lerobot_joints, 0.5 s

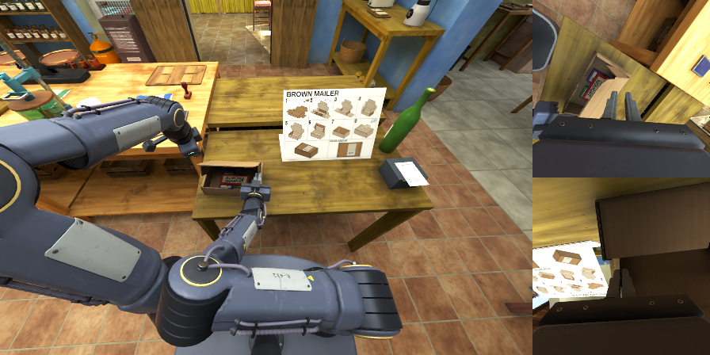R joints -92 88 -49 116 61 -32 18, 480 54 100, 96 -3 -26, 4 100 3, 2. L joints -28 10 -28 105 -25 47 -47, 477 270 245, 36 6 -93, 80 50 34, 13. Torso joints 585. Base. Head 2 54. Camera 44 5 705, 58 2 -81, 4 -100 0
{"right_j1.pos": -91.5, "right_j2.pos": 87.8, "right_j3.pos": -48.6, "right_j4.pos": 116.4, "right_j5.pos": 61.3, "right_j6.pos": -31.9, "right_j7.pos": 18.3, "right_grip.pos": 2, "left_j1.pos": -27.9, "left_j2.pos": 9.8, "left_j3.pos": -27.6, "left_j4.pos": 105.2, "left_j5.pos": -25.5, "left_j6.pos": 47.2, "left_j7.pos": -47.4, "left_grip.pos": 12, "t1.pos": 585.2, "forward.pos": 0.0, "left.pos": 0.0, "turn_left.pos": 0.0, "pan.pos": 2.0, "tilt.pos": 54.4}

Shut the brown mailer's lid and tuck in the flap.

{"right_j1.pos": -91.4, "right_j2.pos": 87.7, "right_j3.pos": -48.6, "right_j4.pos": 116.4, "right_j5.pos": 61.2, "right_j6.pos": -31.9, "right_j7.pos": 18.5, "right_grip.pos": 0, "left_j1.pos": -24.1, "left_j2.pos": 25.4, "left_j3.pos": -20.8, "left_j4.pos": 85.9, "left_j5.pos": -15.4, "left_j6.pos": 66.6, "left_j7.pos": -65.3, "left_grip.pos": 48, "t1.pos": 585.2, "forward.pos": 0.0, "left.pos": 0.0, "turn_left.pos": 0.0, "pan.pos": 2.1, "tilt.pos": 54.4}
